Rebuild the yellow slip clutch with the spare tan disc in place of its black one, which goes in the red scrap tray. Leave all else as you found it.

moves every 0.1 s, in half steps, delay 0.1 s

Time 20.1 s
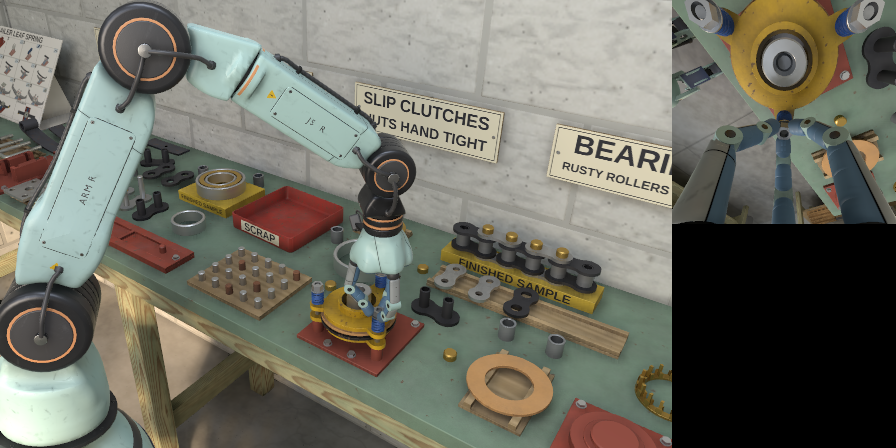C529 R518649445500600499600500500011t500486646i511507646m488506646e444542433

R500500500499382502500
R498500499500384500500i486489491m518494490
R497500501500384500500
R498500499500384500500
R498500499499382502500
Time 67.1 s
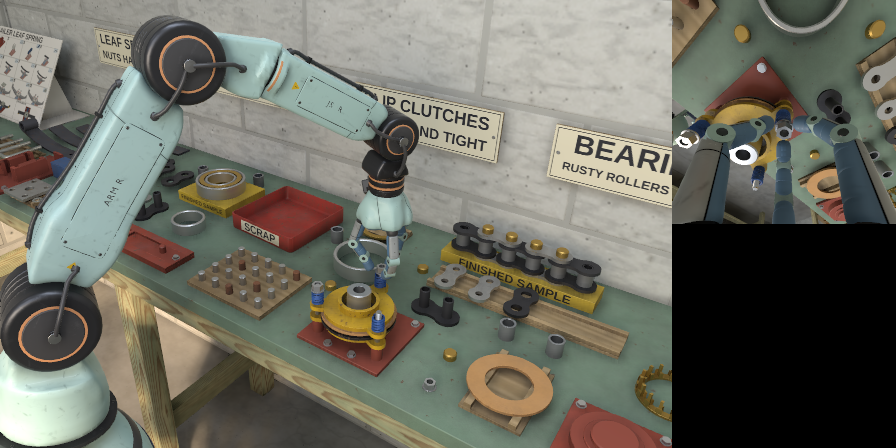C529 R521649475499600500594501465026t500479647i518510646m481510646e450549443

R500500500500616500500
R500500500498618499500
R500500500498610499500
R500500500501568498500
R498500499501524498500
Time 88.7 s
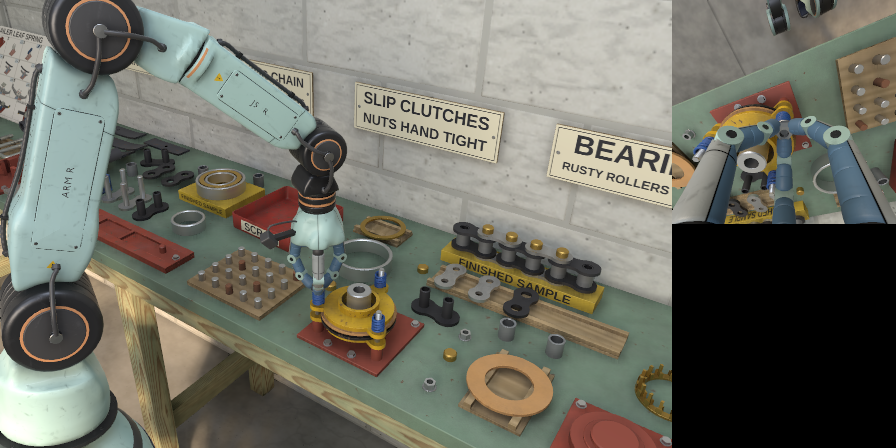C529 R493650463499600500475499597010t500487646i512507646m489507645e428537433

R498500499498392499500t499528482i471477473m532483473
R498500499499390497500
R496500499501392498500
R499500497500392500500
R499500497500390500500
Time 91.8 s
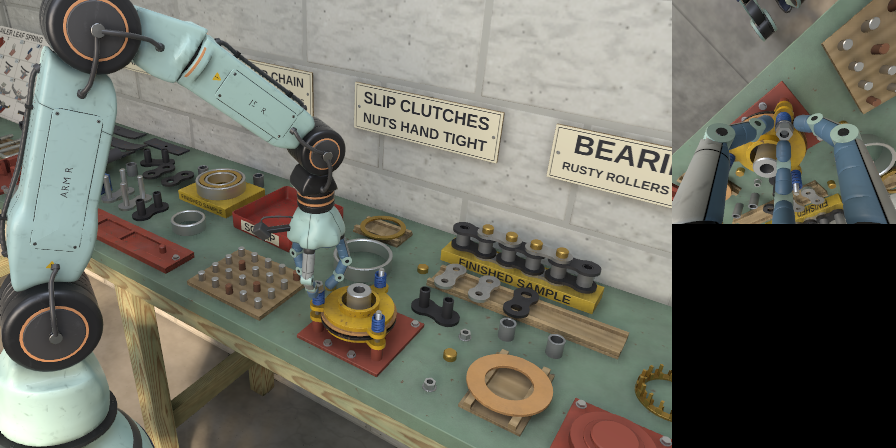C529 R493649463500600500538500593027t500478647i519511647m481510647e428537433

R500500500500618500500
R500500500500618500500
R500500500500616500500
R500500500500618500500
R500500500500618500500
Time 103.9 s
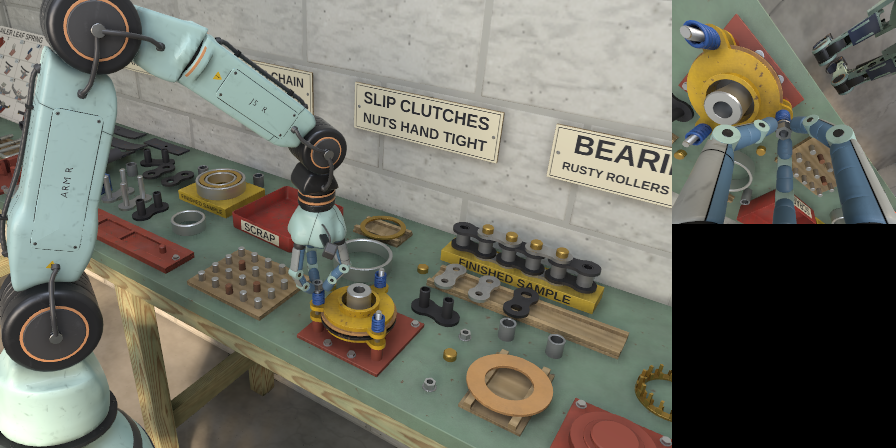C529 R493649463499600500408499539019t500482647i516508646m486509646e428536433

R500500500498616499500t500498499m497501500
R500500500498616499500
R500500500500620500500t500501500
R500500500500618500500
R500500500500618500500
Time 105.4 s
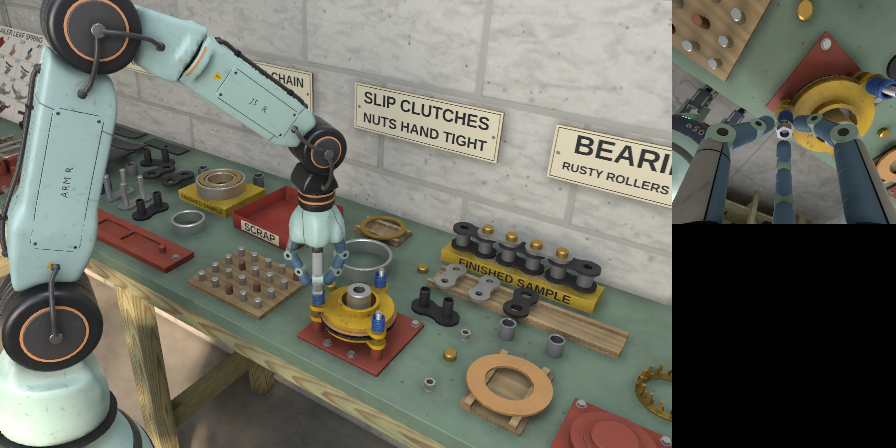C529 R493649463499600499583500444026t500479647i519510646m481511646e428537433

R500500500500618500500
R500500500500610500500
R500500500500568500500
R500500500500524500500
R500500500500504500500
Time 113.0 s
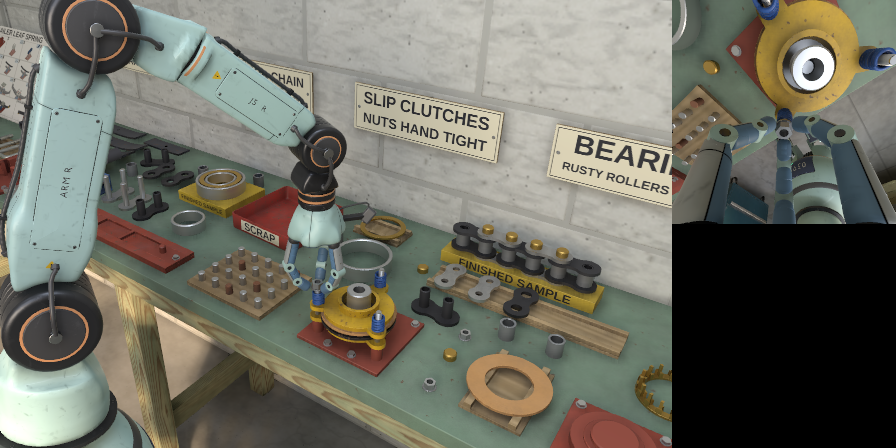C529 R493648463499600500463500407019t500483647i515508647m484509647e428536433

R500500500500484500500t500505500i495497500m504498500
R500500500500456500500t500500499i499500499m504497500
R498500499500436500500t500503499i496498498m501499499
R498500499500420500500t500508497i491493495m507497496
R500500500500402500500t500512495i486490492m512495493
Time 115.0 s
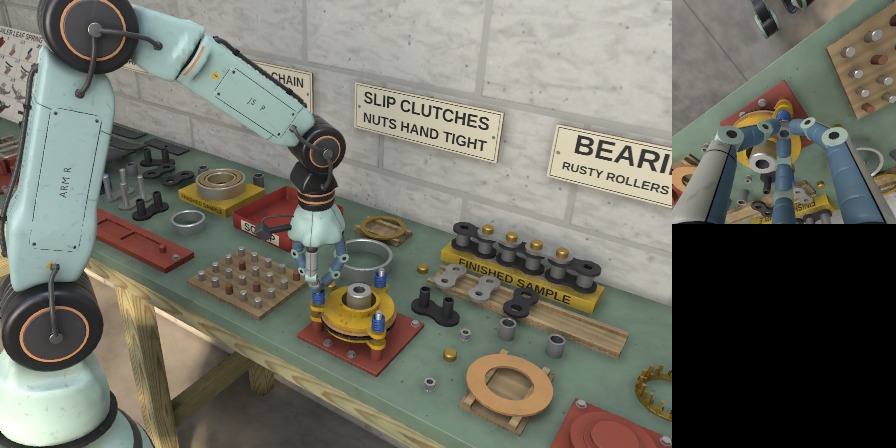C529 R493648463500600500506500600011t500487647i511508647m488507646e427536433

R498500499500384500500
R498500499500384500500
R498500499500386500500
R498500499498384499500
R498500499498382499500
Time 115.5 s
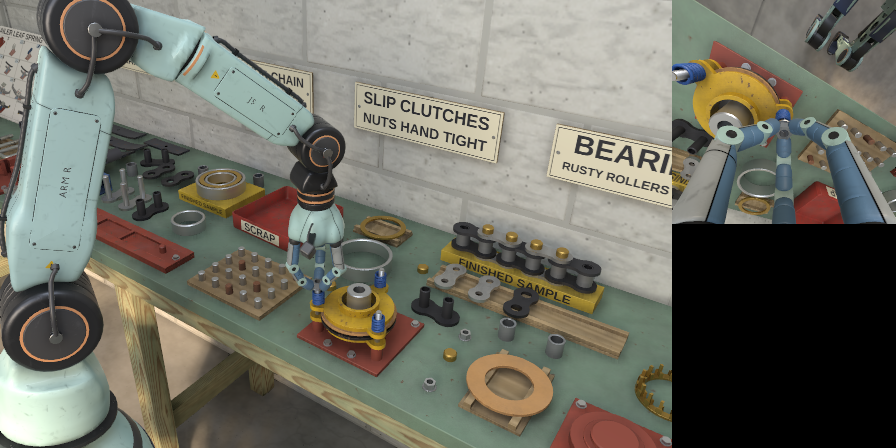C529 R493648463500600500414500551011t500486647i511507647m488507646e427536433

R498498499500392500500
R498490499500434500500
R498480499500482500500
R490472499500518500500
R477472501500540500500
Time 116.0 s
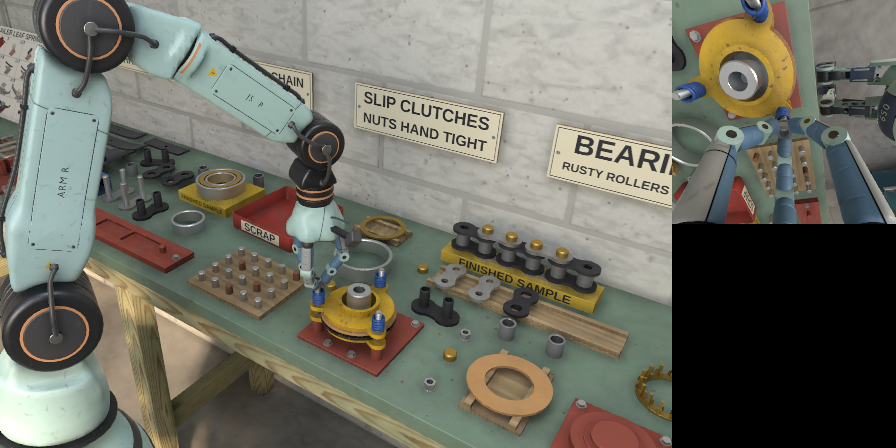C529 R492645463500600500401500483011t500486647i513506647m489507646e425535431

R446484504500560500500
R423500505500576500500
R425528504500586500500
R442556503502594501500
R470578503502592501500m513492492
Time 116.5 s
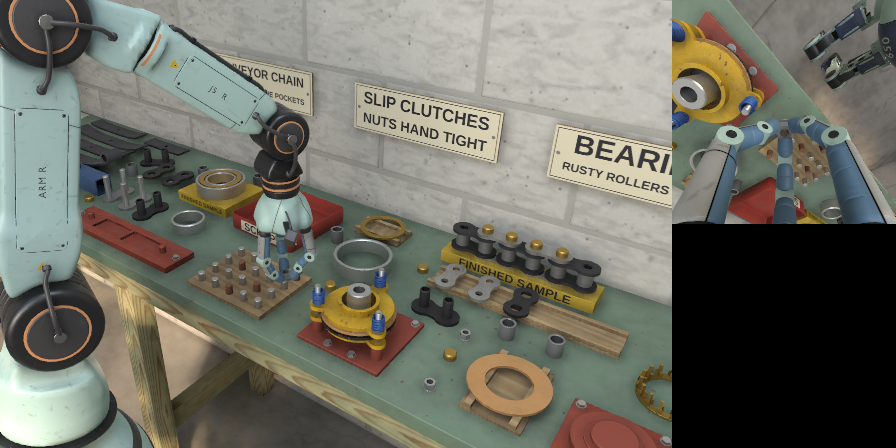C529 R478645464501600500408501539011t500486647i513506647m490508646e416533427

R489586503501584503500
R497574501499564502500
R500552500500540500500
R500548500501520498500
R500550500
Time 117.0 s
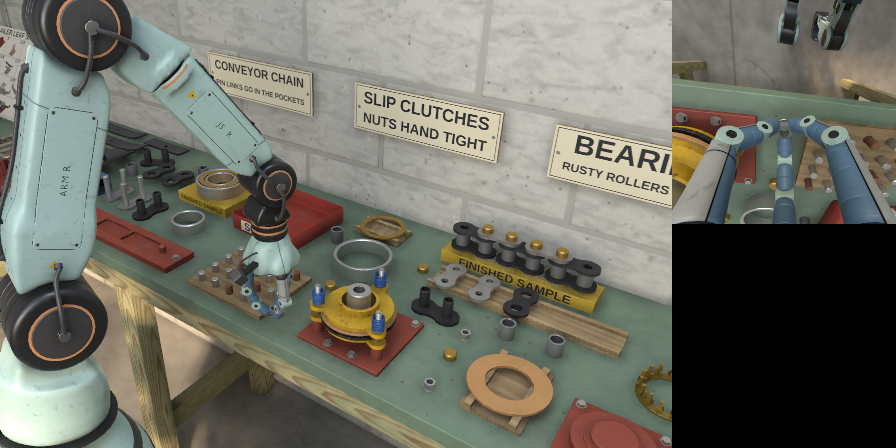C529 R474664464500600499452500588011t500486647i513506647m490507646e425536433

R500542500
R500526500502500501500i481489488m513491492
R500512500
R501504498500500500500
hold
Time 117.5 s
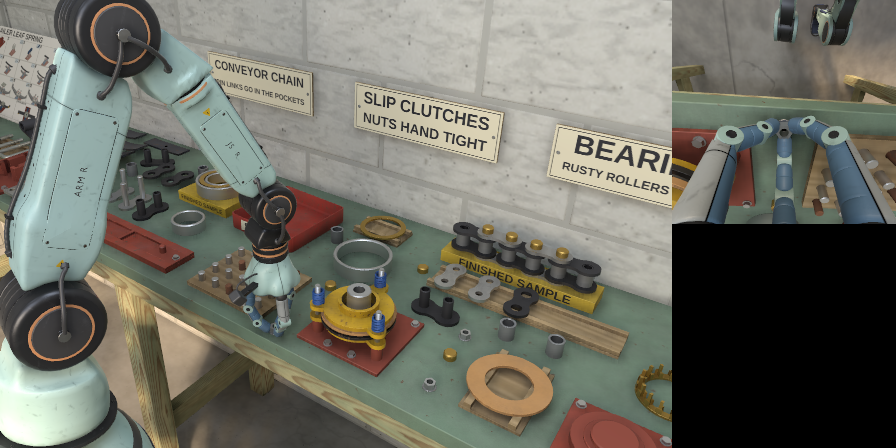C529 R474673464500600500454500589011t500486647i512506647m489507646e431539438

hold
Rt501510495i487491492m510494494
R502500501t500504499i495497498m504498499
Rt500499500i501500500m499500500
R500498500t500497500i502502500m497501500
R500484500t500495499i504503499m496502499
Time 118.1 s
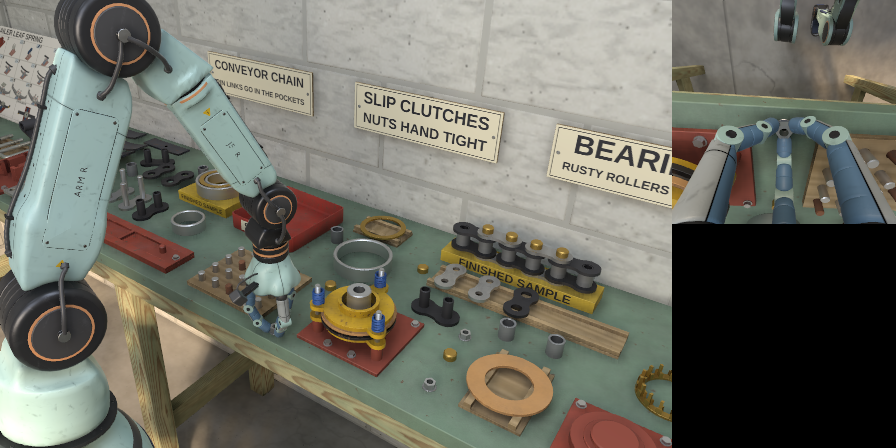C529 R474673464500600500455500589013t500485647i513507647m488507646e431539438

R500462500t500491499i508505499m491505500
R500434500t500494500i506504500m494504501
R501410498t500497500i504502500
R508396494i501500500
R525398489
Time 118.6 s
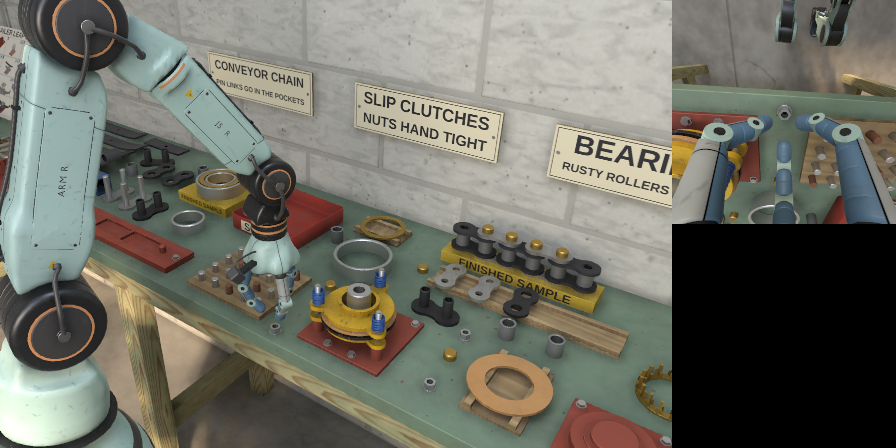C529 R474659464500600500454500589030t500476647i520512647m480511647e422535431

R556426476
R587456463
R607482454
R614496450
R615500448
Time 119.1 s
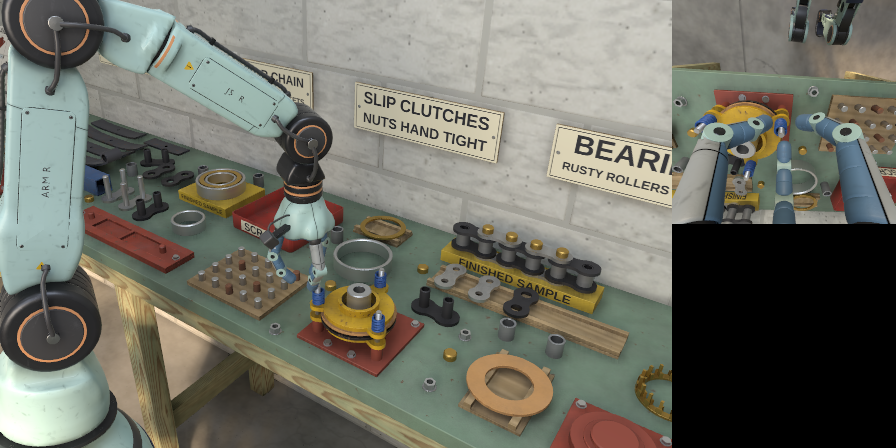C529 R494642455500600501454499589031t500477647i521512647m480512647e426535430

R611502449
R586514460
R561526473
R531544487
R511556497
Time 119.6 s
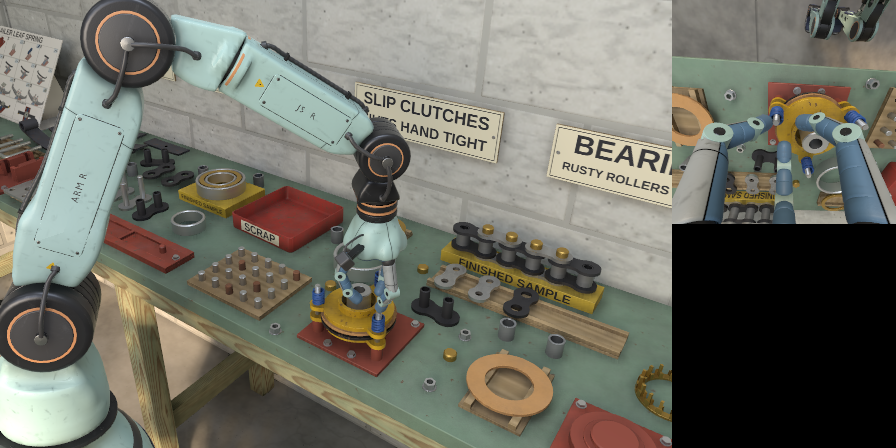C529 R518646445500600501454499589031t500477647i521512647m480512647e443542432

R500546500
R500528500
hold
R499502502
hold
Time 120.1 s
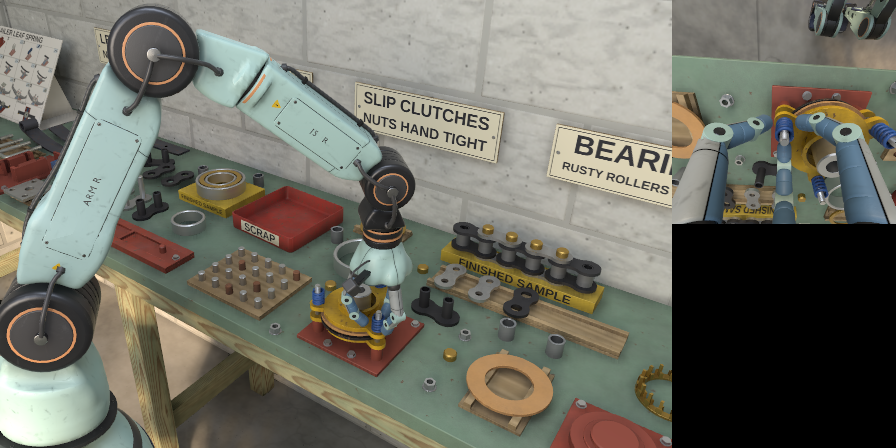C529 R518654444500600500454500589031t500477647i521512647m480512647e446543433

hold
Rt500505500i496498500m505497500
hold
Rt500505500i495498500m505497500
Rt500505500i495498500m505497500
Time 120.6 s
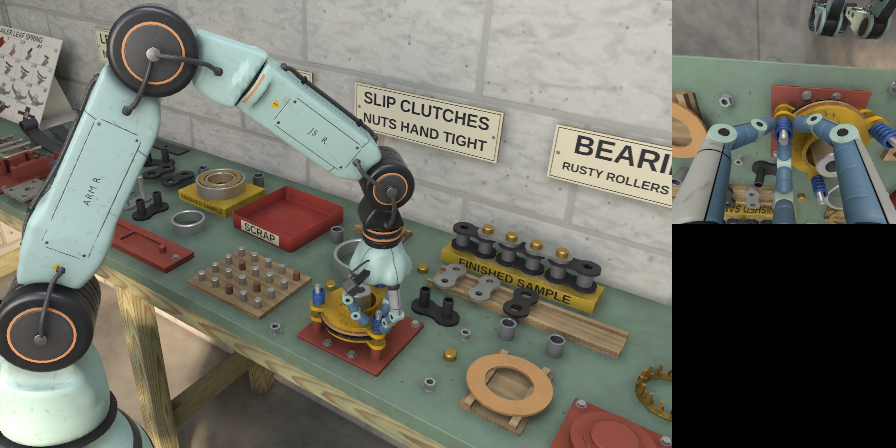C529 R518654445500600500454500589021t500481647i517510647m485509647e446543433

Rt500505500i496497500m505497500
Rt500501500i499499500m502499499
Rt500504498i495497497m506496497
Rt500507496i491495495m509494494
R500498500t500509495i488493493m512492493
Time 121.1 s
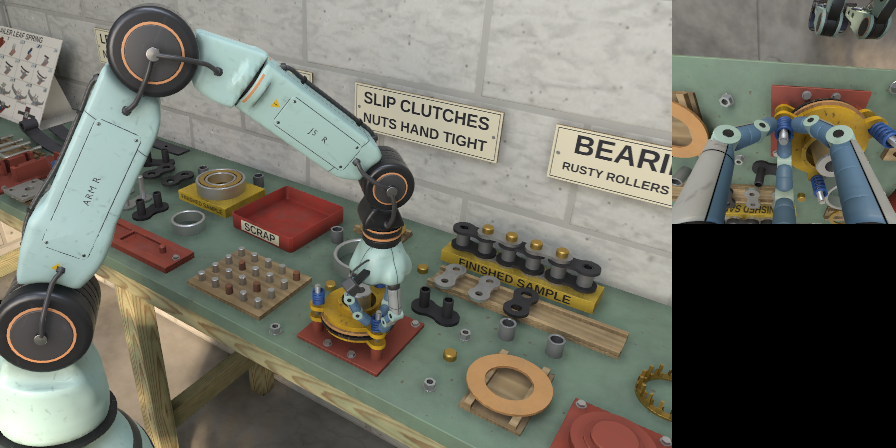C529 R518654445500600500454500589017t500483647i515509647m486508647e446543433

R500486500i489494494
R500470500m511493494
R501454498i490494495
R501446498500498500500t500506498i494496497m507495496
R514450496500490500500
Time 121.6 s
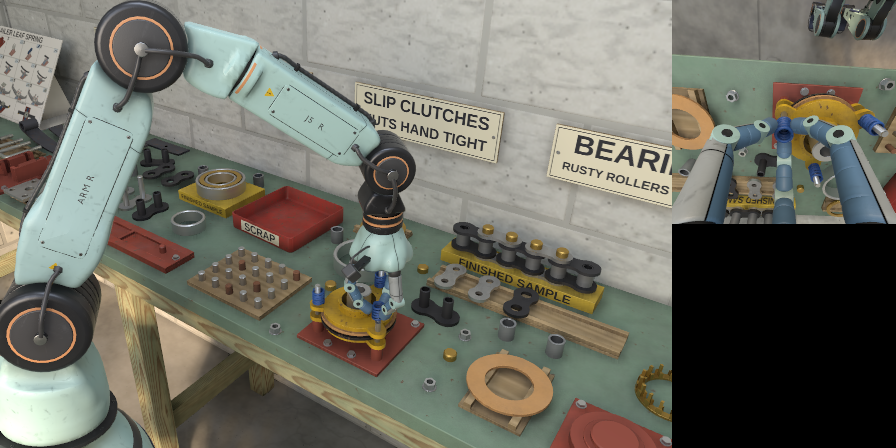C529 R518645445501600500454500589016t500483646i514509646m487508647e442541432

R532464491499482502500
R564488483499474502500
R584512479498466499500
R576546480498462499500
R552574487501460498500t500508496i492495496m509494495
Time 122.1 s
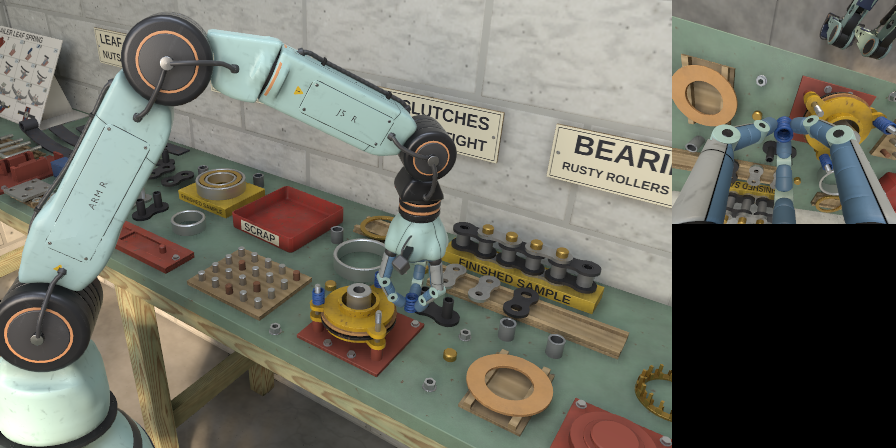C529 R534645440499600499432500573017t500483647i515508646m487508647e455548432

R525590493501462498500t500509496i491494496m510494495
R507594498501468498500i490494495m511493494
R500584500501480498500t500509496
R500566500501490498500
R500544500m510493494
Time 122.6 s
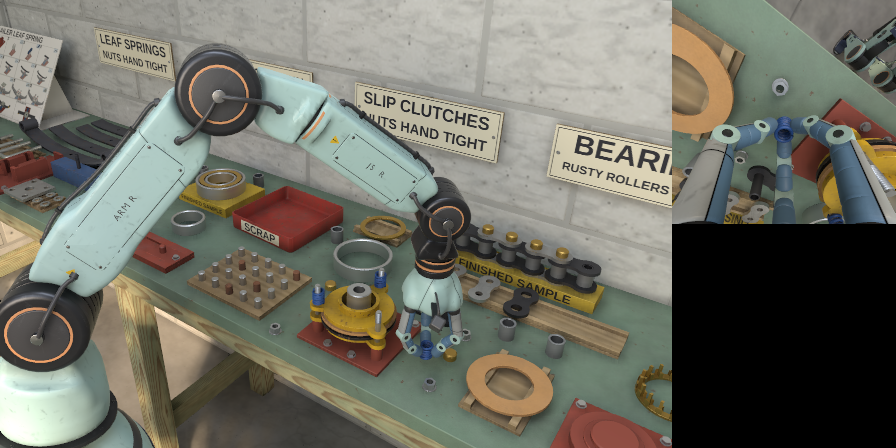C529 R538666439500600500417500555016t500483646i514508646m487508647e464555433

R500526500
R500512500
hold
hold
Rt500507497i493495496m508495496
R500498500t500502499i497498499m503498499
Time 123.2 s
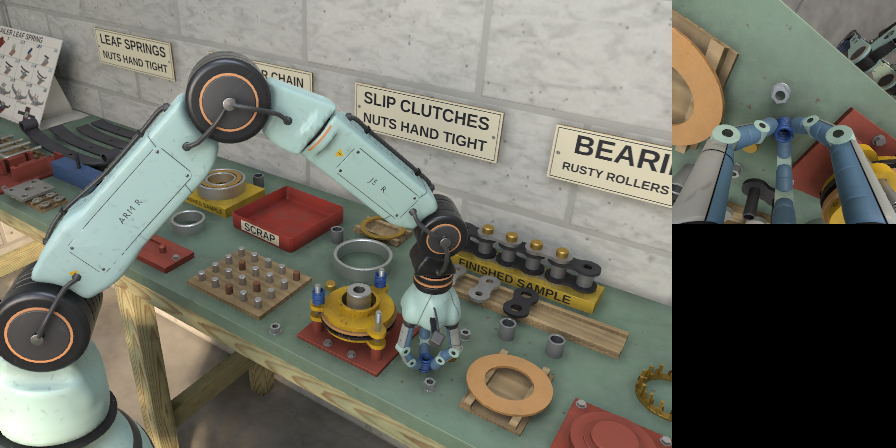C529 R538671439501600500416500554016t500483647i515508646m487508646e466557433

Rt500499500i501501500m499501500
R500496500t500497500i503502500m497501500
R500482500t500495500i504503500m496502500
R500460500t500494500i505503500m494503500
R498430499500502500500t500497500i503502500
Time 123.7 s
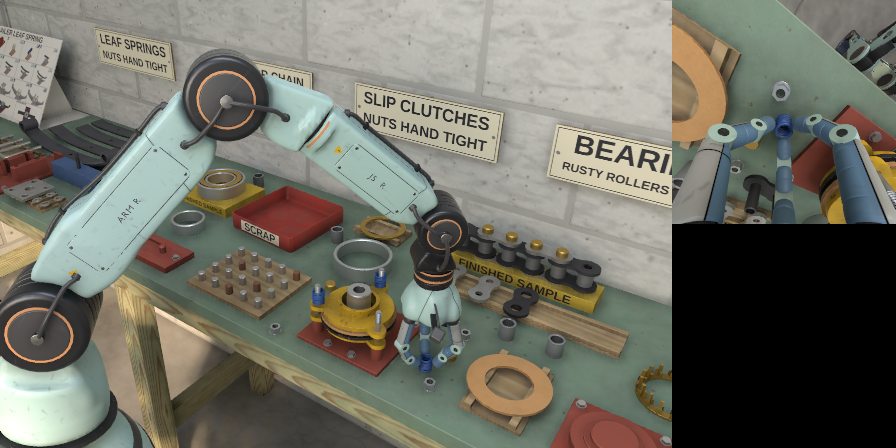C529 R538666439501600500416500554027t500478647i519511647m483510647e464556433

R497410503499506502500
R492400518499510502500
R483404539500514500500
R467436571500516500500
R456470599500514500500
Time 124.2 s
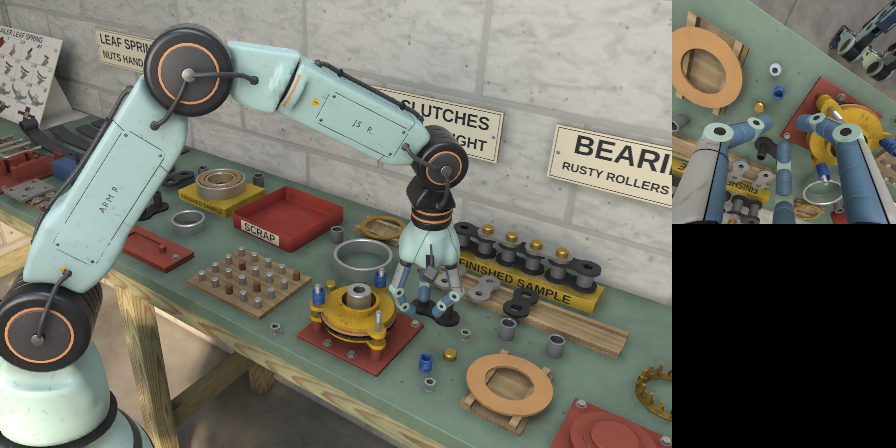C529 R535644446501600500421501562031t500477647i520512646m479512647e456549433

R452492613500514500500
R452500611499514502500
R458510592501512503500
R471522564502508501500
R485542533502506501500
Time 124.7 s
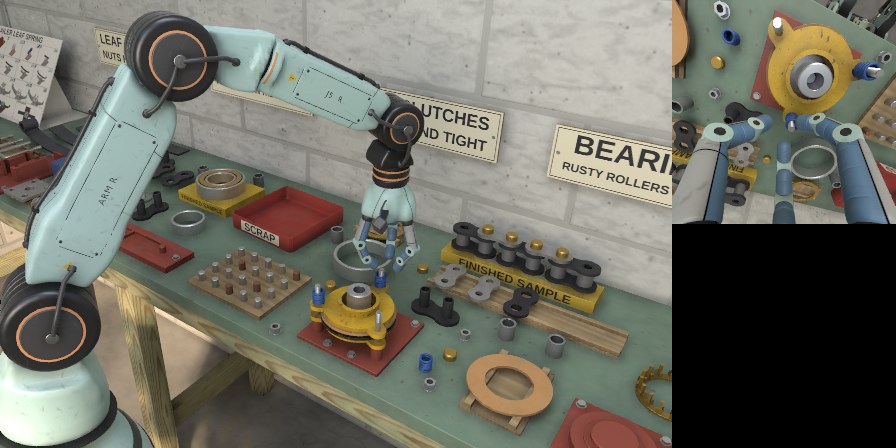C529 R522644473500600499429501571031t500477647i520512646m479512647e448547441

R496556511
R500548500
R501528498
R500512500
R500504500
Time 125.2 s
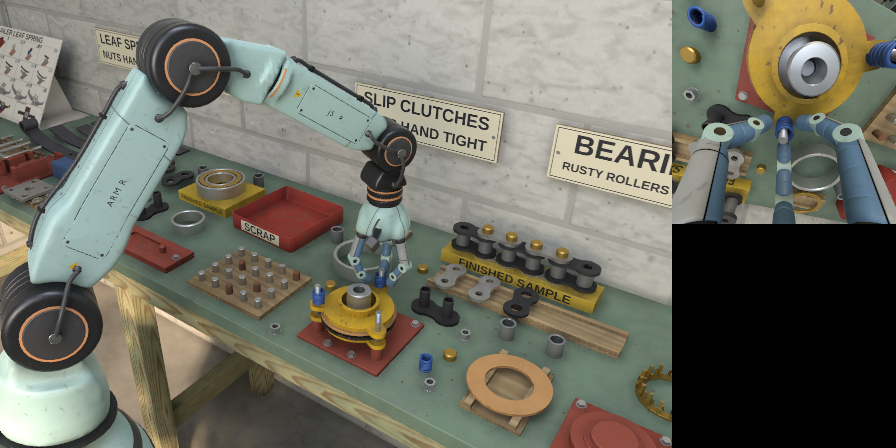C529 R521654476500600500431500572031t500477647i520512646m479512647e451550444

hold
hold
Rt500505500i496497500m505497500
hold
Rt500505500i496497500m505497500
Rt500505500i496498500m505497500
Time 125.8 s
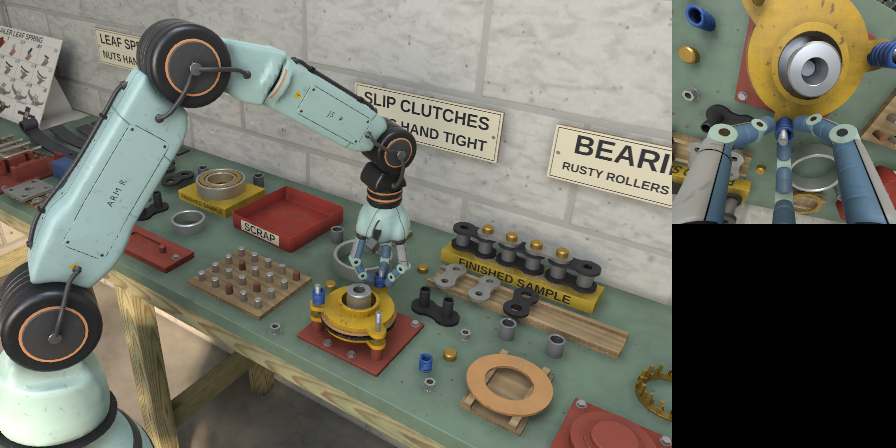C529 R521654476500600500431500572023t500481647i517510647m483510647e451550444

Rt500505500i496498500m505497500
Rt500501499i499499499m502499499
Rt500504497i495497497m506497496
Rt500507496i491495495m510494494
Rt500509496i488494494m512493494
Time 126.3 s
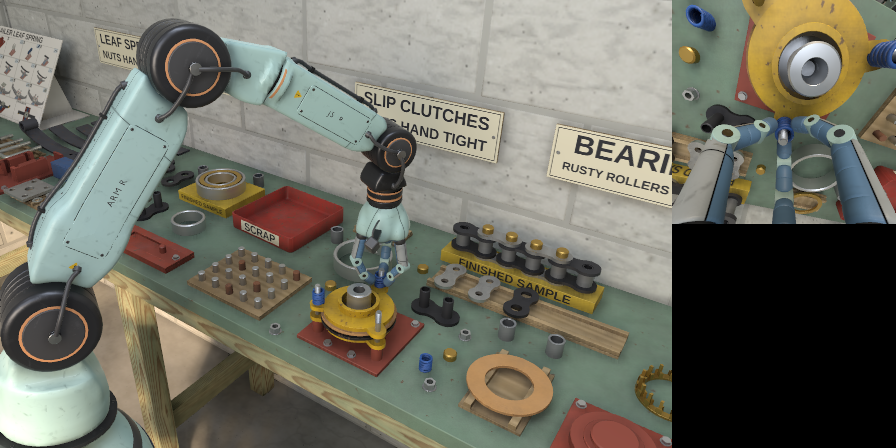C529 R521654476500600500431500572017t500484646i516509646m486508647e451550444

Rm511493494
R500492500i489494495
R500476500
R500460500i490494495
R500444500
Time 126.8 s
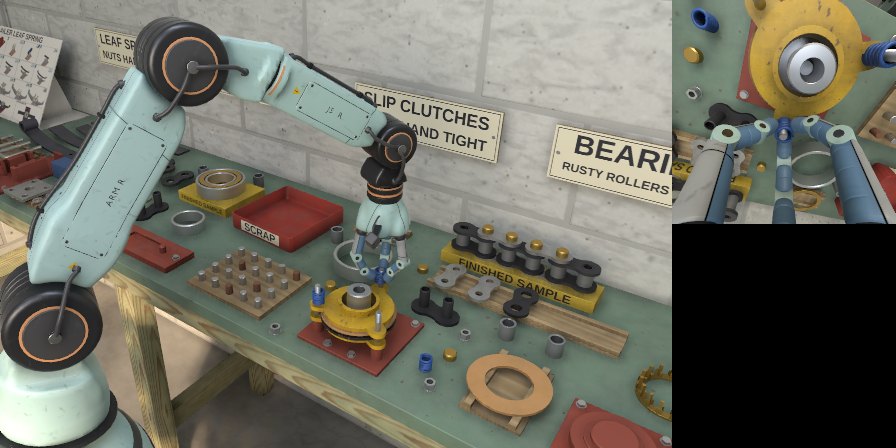C529 R521651476500600500431500572016t500484646i515508646m486508646e450549443

R505444510500498500500
R514458528500492500500
R529476553500488500500
R544494579500486500500
R550516587500484500500
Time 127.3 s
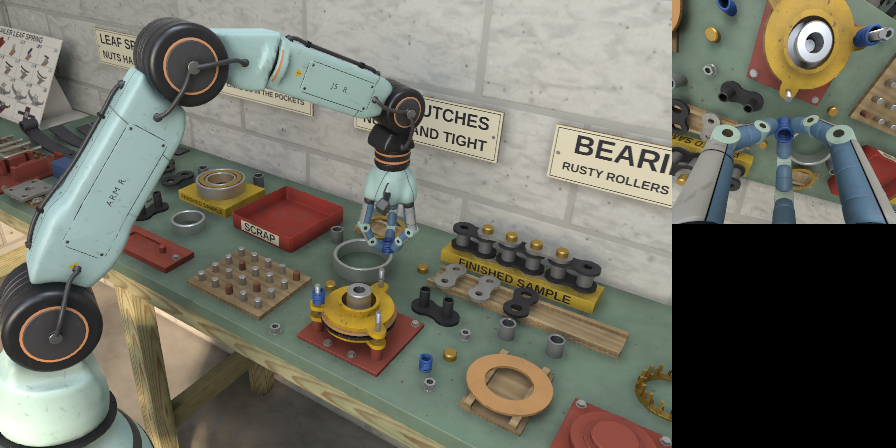C529 R526640484500600500426500567016t500484646i515508646m486508646e450550444

R545542577500482500500
R531572554501482498500
R515598526501482498500
R504602508503486499500
R500594500502492501500
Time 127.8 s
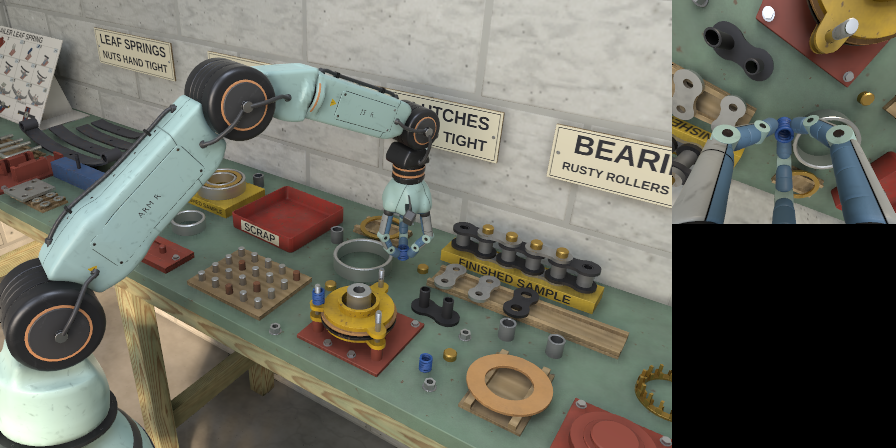C529 R534658499500600499416500554016t500484646i515508646m486508646e463565455

R500568500500496500500
R500542500
R500520500
hold
hold
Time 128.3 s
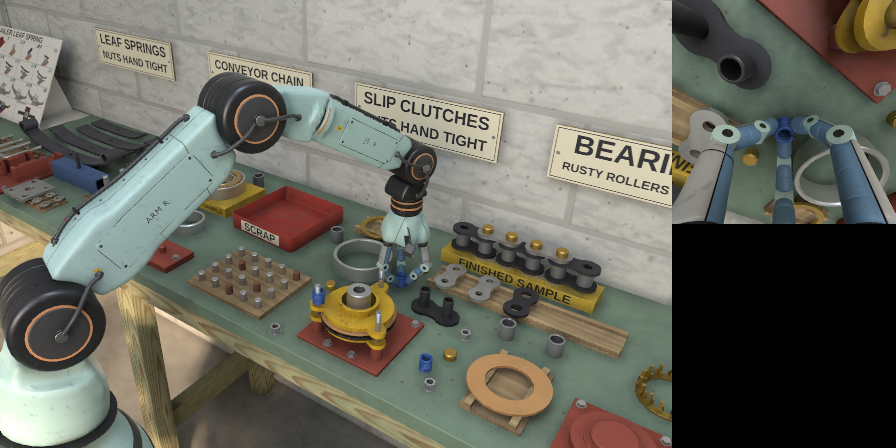C529 R534671499500600500415500552016t500484646i515508646m486508646e467571458

hold
Rt500504498i495497497m505497497
R500498500t500499500i499500500m501500500
Rt500498500i502501500m498501500
R500496500t500496500i503502500m497502500
R500480500t500495500i505503500m494503500
R500460500i504502500m495503500
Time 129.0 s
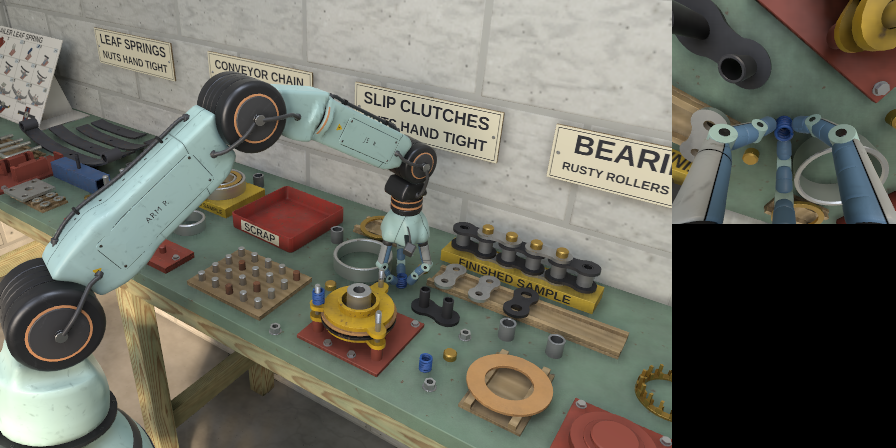C529 R534670499500600500415500552023t500480646i517510646m484509647e466571458

R500432500500502500500
R497408497500506500500t500499500
R483400486500510500500
R465406470500512500500
R439438447500512500500
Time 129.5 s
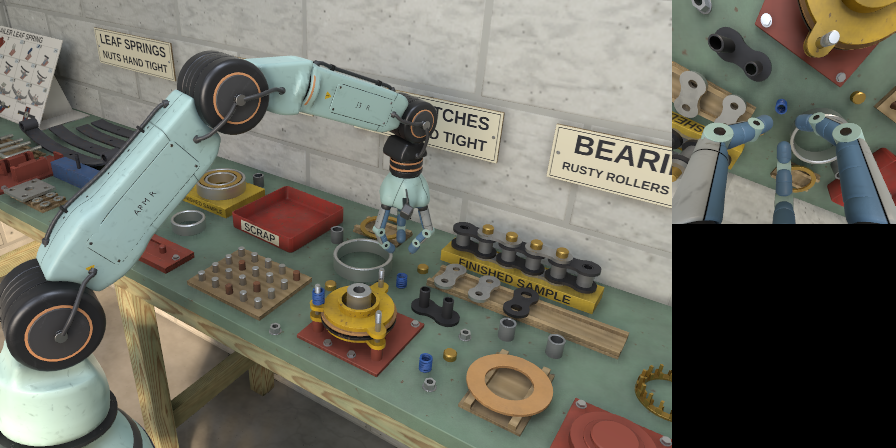C529 R532648497501600500418501557031t500477646i521511646m479512647e461563454

R416470427500514500500
R403490417499514502500
R403498417499512502500
R401502416499512502500
R402504418499512502500
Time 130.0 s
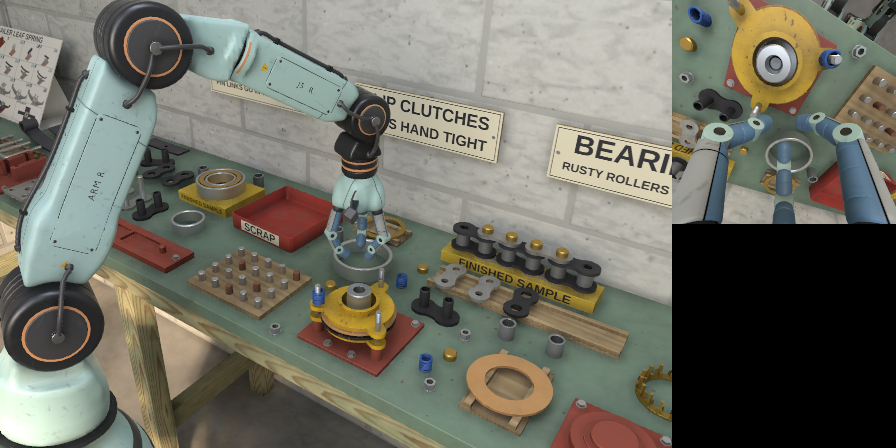C529 R508642476501600501425500566031t500477646i521511646m479512647e440543441

R423510433497510501500
R446522451497508501500
R472542476499506502500
R492558493
R500548500
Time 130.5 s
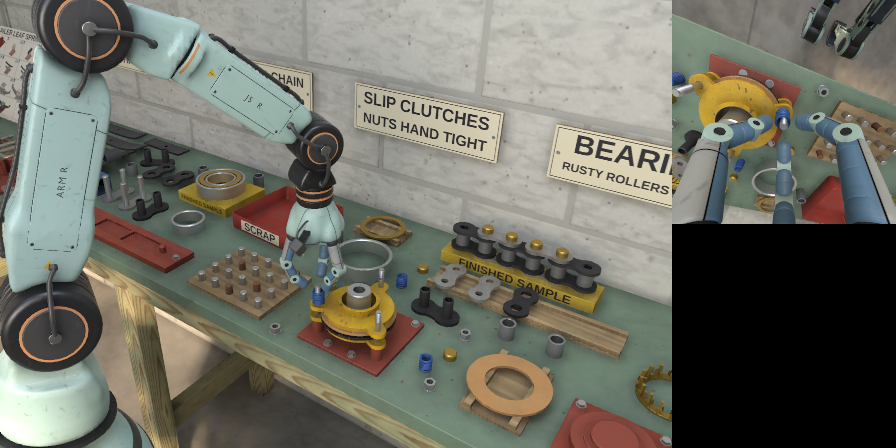C529 R493651463501600500431500572031t500477646i521511646m479512647e428537433

R500528500
hold
R500502500
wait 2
Rt500505500i496498500m504497500
hold
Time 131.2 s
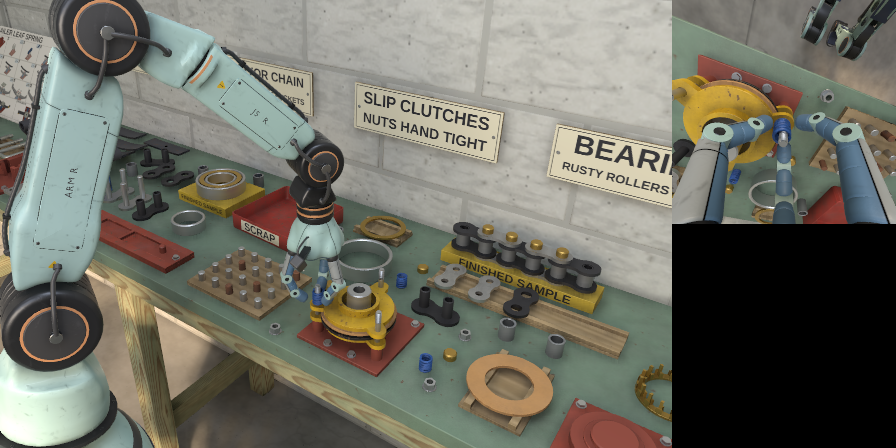C529 R493654463500600500431500572031t500477646i521511646m479512647e430537434

Rt500505500i496498500m505497500
Rt500505500i496498500m505498500
Rt500505500i496498500m505498500
Rt500499500i496498500m500500499
Rt500502499i498499499m503497498
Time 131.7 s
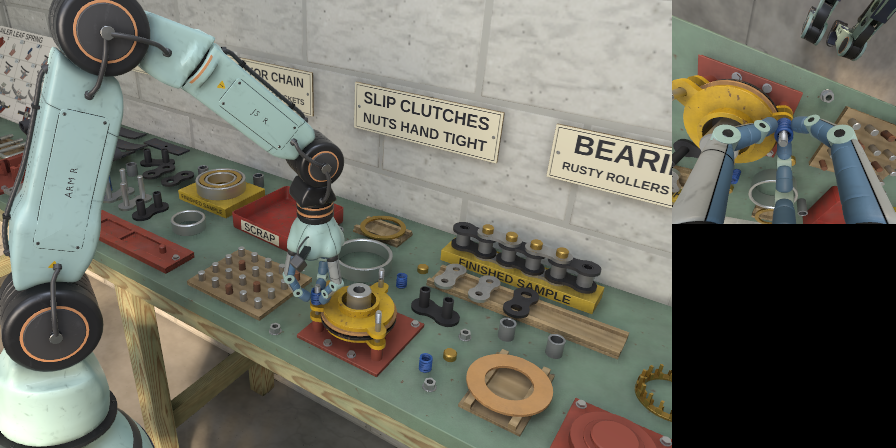C529 R493654463500600500431500572019t500484647i516509647m485510647e430537434

Rt500506497i494497497m507495496
Rt500508497i493496496m510494496
Rm509495496
R500492500
R500476500
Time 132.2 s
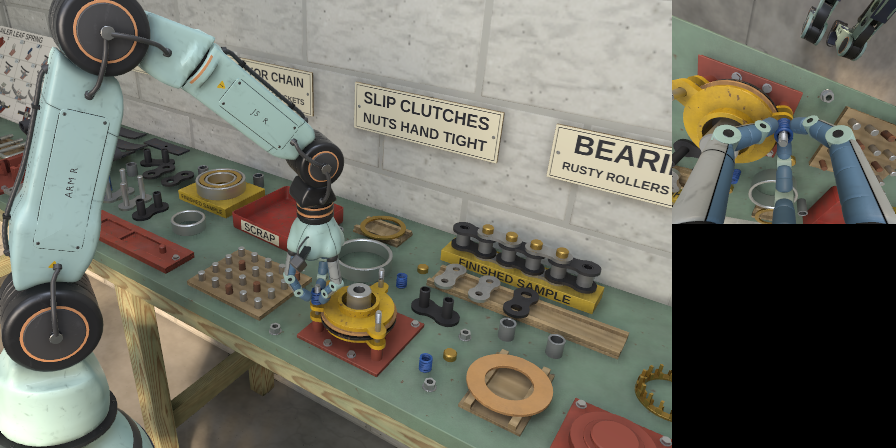C529 R493654463500600500431500572017t500484647i514508646m485509647e430537434

R500456500
R499440502
R497444516500504500500
R495464541500506500500
R494482572499508502500
